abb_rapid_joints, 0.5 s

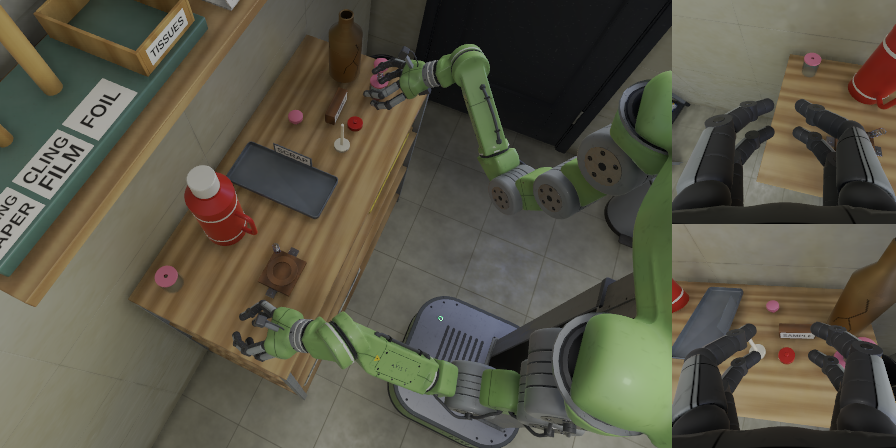R joints 36 10 8 110 64 -99 88, 593 -396 1013, 81 9 -58, 12 -99 0, 60, tips 18 -38 147, 18 38 147, -18 38 147, -18 -37 147. L joints 11 -15 34 108 27 -90 116, 582 292 1008, 77 15 -62, 18 -98 0, 22, tips 18 19 146, 18 -19 147, -18 -19 147, -18 19 147. Torso joints 729. Base. Camera 343 388 1954, 17 -37 -91, -90 -43 1
T_ROB_R: MoveAbsJ [35.9,10.0,8.0,109.7,64.4,-99.4,87.9], vmax, fine, tool0;
T_ROB_R: g_MoveTo 59.9;
T_ROB_R: Set_thumb [18.4,-38.1,146.6];
T_ROB_R: Set_index [18.4,37.8,146.5];
T_ROB_R: Set_middle [-18.4,37.8,146.5];
T_ROB_R: Set_ring [-18.4,-37.5,146.5];
T_ROB_L: MoveAbsJ [10.7,-14.6,34.2,107.9,26.5,-90.1,116.4], vmax, fine, tool0;
T_ROB_L: g_MoveTo 22.4;
T_ROB_L: Set_thumb [18.4,19.3,146.5];
T_ROB_L: Set_index [18.4,-19.1,146.7];
T_ROB_L: Set_middle [-18.4,-19.1,146.7];
T_ROB_L: Set_ring [-18.4,19.1,146.7];
Set_torso [728.6];
Set_base [0.0,0.0,0.0];

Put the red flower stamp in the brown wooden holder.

T_ROB_R: MoveAbsJ [35.9,10.1,8.6,109.7,64.7,-100.3,88.7], vmax, fine, tool0;
T_ROB_R: g_MoveTo 60.0;
T_ROB_R: Set_index [18.4,38.1,146.6];
T_ROB_R: Set_middle [-18.4,38.1,146.6];
T_ROB_R: Set_ring [-18.4,-37.8,146.6];
T_ROB_L: MoveAbsJ [10.8,-14.2,34.4,108.3,27.0,-91.3,116.8], vmax, fine, tool0;
T_ROB_L: g_MoveTo 22.5;
T_ROB_L: Set_thumb [18.4,19.3,147.1];
T_ROB_L: Set_index [18.4,-19.4,146.8];
T_ROB_L: Set_middle [-18.4,-19.4,146.8];
T_ROB_L: Set_ring [-18.4,19.4,146.8];
Set_torso [675.2];
Set_base [0.0,0.1,0.0];
